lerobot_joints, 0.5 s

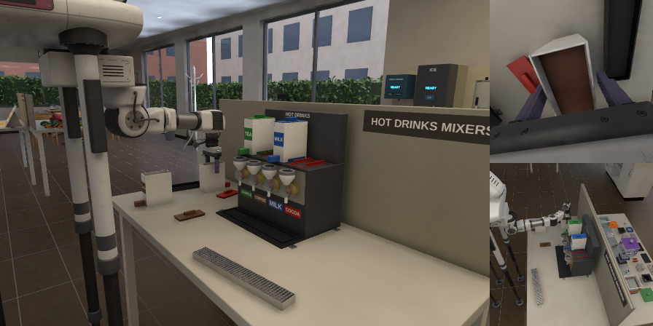R joints -8 86 -97 56 90 -82 -115, 775 394 853, 0 0 -100, 1 100 0, 79. Torso joints 681. Base. Camera -71 -1014 1246, 59 78 -21, 80 -60 0
{"j1.pos": -8.4, "j2.pos": 85.7, "j3.pos": -97.2, "j4.pos": 56.0, "j5.pos": 90.2, "j6.pos": -81.7, "j7.pos": -114.8, "grip.pos": 72, "t1.pos": 680.7, "forward.pos": 0.0, "left.pos": 0.0, "turn_left.pos": 0.0}

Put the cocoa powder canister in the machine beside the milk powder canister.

{"j1.pos": -8.8, "j2.pos": 84.6, "j3.pos": -98.1, "j4.pos": 55.4, "j5.pos": 89.9, "j6.pos": -80.3, "j7.pos": -114.9, "grip.pos": 62, "t1.pos": 680.3, "forward.pos": -0.2, "left.pos": -0.2, "turn_left.pos": 0.0}
